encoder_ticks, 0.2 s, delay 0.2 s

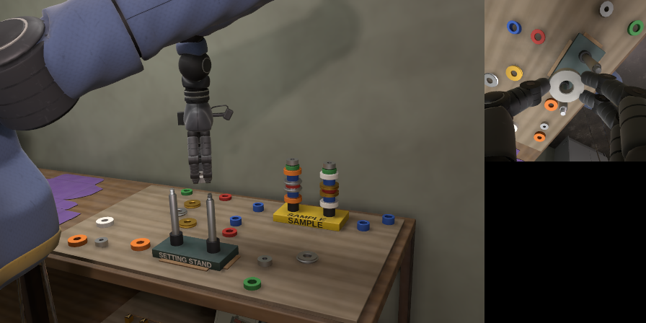R joints 122 46 -124 131 -68 9 -36, 585 -245 230, 0 1 -100, -90 -44 0, 41, tips 0 -32 176, 15 31 178, -15 31 178. Torso joints 785. Base. Camera -484 -818 612, 88 38 -29, 38 -92 -5
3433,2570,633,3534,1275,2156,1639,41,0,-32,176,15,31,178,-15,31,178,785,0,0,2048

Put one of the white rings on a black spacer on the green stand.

3442,2627,610,3582,1258,2131,1628,26,0,-13,170,15,16,174,-15,16,174,785,0,0,2048
